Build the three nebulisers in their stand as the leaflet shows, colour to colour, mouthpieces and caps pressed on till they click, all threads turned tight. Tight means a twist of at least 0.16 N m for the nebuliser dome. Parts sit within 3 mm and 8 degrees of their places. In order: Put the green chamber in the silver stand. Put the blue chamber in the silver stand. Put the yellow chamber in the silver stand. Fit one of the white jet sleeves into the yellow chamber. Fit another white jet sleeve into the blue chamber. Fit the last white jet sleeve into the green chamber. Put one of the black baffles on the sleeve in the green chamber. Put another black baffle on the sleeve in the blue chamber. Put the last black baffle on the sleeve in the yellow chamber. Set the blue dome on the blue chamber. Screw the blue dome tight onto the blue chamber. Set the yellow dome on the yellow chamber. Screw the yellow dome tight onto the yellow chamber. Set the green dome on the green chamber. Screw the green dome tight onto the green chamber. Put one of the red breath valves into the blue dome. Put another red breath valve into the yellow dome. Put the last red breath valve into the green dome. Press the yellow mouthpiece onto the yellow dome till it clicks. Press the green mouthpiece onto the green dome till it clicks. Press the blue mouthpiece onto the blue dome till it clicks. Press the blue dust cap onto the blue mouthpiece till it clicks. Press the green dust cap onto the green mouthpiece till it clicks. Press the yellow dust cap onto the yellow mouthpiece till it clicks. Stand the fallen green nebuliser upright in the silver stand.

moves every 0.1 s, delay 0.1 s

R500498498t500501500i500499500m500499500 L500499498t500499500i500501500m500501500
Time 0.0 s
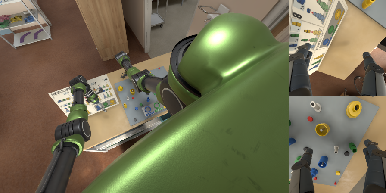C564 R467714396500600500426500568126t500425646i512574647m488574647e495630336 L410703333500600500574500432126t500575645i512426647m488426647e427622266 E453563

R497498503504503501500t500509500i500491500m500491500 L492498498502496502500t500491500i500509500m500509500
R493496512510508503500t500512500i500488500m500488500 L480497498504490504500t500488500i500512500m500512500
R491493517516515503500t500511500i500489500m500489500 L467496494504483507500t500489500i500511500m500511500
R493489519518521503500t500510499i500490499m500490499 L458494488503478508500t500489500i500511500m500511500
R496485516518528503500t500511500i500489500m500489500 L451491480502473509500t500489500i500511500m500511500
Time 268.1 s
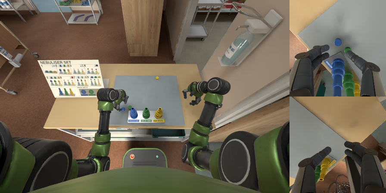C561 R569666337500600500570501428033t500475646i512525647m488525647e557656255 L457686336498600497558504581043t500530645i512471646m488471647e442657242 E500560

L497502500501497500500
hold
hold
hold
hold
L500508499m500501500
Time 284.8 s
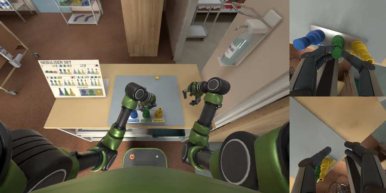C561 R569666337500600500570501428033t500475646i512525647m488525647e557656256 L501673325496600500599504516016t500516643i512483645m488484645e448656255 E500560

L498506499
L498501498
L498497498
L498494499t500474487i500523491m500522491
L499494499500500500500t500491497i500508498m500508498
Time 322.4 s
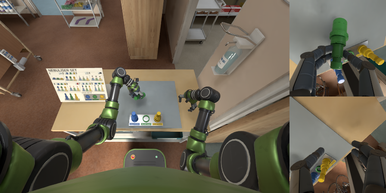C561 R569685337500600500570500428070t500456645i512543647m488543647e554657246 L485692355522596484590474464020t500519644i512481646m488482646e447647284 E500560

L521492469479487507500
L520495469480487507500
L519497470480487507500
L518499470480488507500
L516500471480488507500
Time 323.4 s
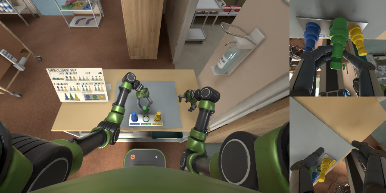C561 R569685337500600500570500428070t500456645i512543647m488543647e554657247 L498691332516579441599486508020t500519644i512481646m488482646e451649280 E500560

L503506482485492507500
L502506485486492506500
L501505487487493506500
L500504490489494505500
L500502493492496503500
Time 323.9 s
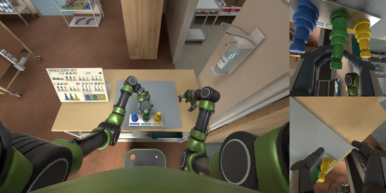C561 R569685337500600500570500428070t500456645i512543647m488543647e554657247 L500693325517567427598498520020t500519644i512481646m488482646e451649279 E500560

hold
hold
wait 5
L499500499
L498500499i500515494m500510497
hold
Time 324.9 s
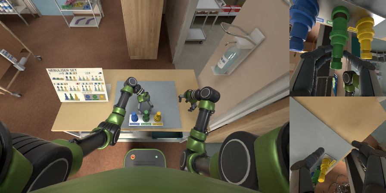C561 R569685337500600500570500428070t500456645i512543647m488543647e554657247 L500694324517563424597501523020t500519644i512481646m488482646e451649279 E500560

hold
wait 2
L500500499499500501500
L500503499498500501500
L500505499497500501500
L500506499497500500500
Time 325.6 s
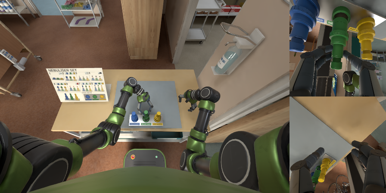C561 R569685337500600500570500428070t500456645i512543647m488543647e554657247 L500694324517563424597502523020t500519644i512481646m488482646e452649279 E500560

L500507499
L500507499
L500507499
L500507499500500500500
L500507499
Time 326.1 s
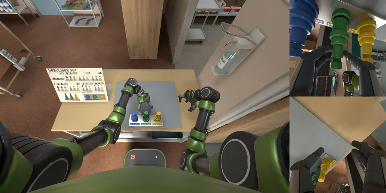C561 R569685337500600500570500428070t500456645i512543647m488543647e554657246 L500697324517560422597502523020t500519644i512481646m488482646e452648281 E500560

L499507499
L499507499
L499507499
L499507499
L500505499
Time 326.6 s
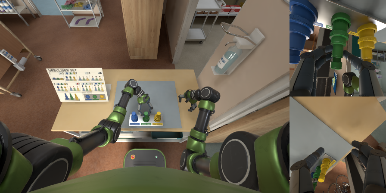C561 R569685337500600500570500428070t500456645i512543647m488543647e554657246 L500700324517560422597502523020t500519644i512481646m488482646e452648281 E500560

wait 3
L499500499
Lt500490497i500512496m500508498
Lt500497499i500504499m500503499
Lt500501500i500499500m500499500
Lt500502500i500498500m500498500
Lt500503500i500497500m500497500
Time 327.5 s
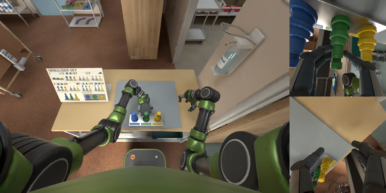C561 R569685337500600500570500428070t500456645i512543647m488543647e554657247 L500701324517560422597502523023t500521644i512480646m488481646e452648282 E500560

Lt500504500i500496500m500496500
L500499499t500507500i500494500m500493500
hold
Lt500504500m500495500
Lt500502501
Lt500503501i500497500m500497500
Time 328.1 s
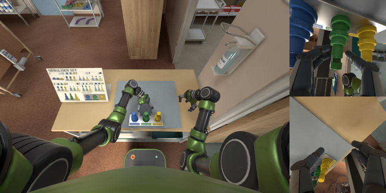C561 R569685337500600500570500428070t500456645i512543647m488543647e554657247 L500701324517560422597502523038t500528645i512473646m488473646e452648282 E500560

L499495503t500502501
L497491508t500505500i500495500m500495500
L496484516t500512500i500488500m500488500
L494478522t500513500i500487500m500487500
L493470530
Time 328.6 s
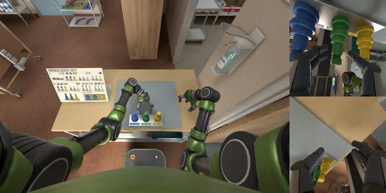C561 R569685337500600500570500428070t500456645i512543647m488543647e554657247 L499698327517560422597502523054t500536646i512465646m488465646e452647284 E500560

L492465536t500505500
L491462539
L491463538
L493469531
L495477522
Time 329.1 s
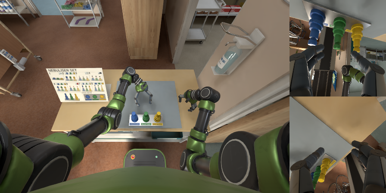C561 R569685337500600500570500428070t500456645i512543647m488543647e554657246 L496685342517560422597502523069t500544646i512458646m488458646e453640296 E500560

L496486512
hold
L499497501
hold
hold
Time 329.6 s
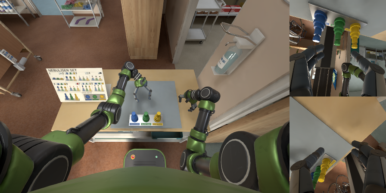C561 R569685336500600500570500428070t500456645i512543647m488543647e554657246 L495680346517560422597502523069t500544646i512458646m488458646e453636301 E500560

hold
hold
L499499499
hold
hold
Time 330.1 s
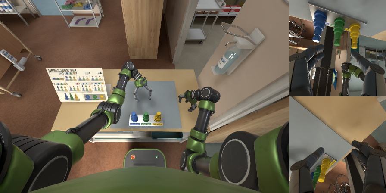C561 R569685337500600500570500428070t500456645i512543647m488543647e554657246 L495680346517560422597502523069t500544646i512458646m488458646e453635301 E500560

hold
hold
hold
hold
hold
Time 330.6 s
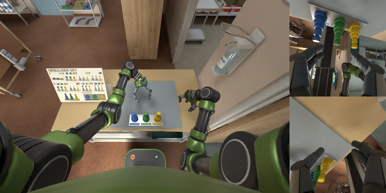C561 R569685337500600500570500428070t500456645i512543647m488543647e554657246 L495680346517560422597502523069t500544646i512458646m488458646e453635301 E500560

done
